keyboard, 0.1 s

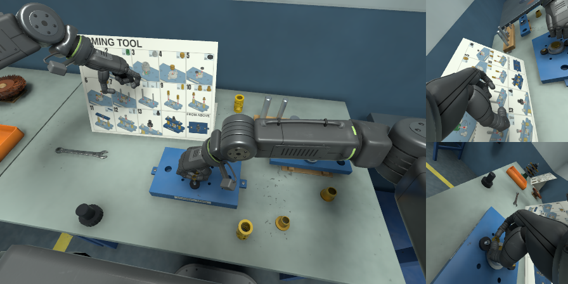R -49 478 237, 0 100 0, -99 0 16, 4, tips 15 27 90, 15 49 92, 5 38 54, -8 35 48, -18 35 44. L -239 356 435, 0 100 0, -92 0 -39, 26, tips 13 -13 91, 13 -66 92, 6 -37 63, -9 -34 56, -18 -33 50. Base. Head 9 53. Camera 546, 0 80 60, 100 0 0

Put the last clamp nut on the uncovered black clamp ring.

R> f1 x3
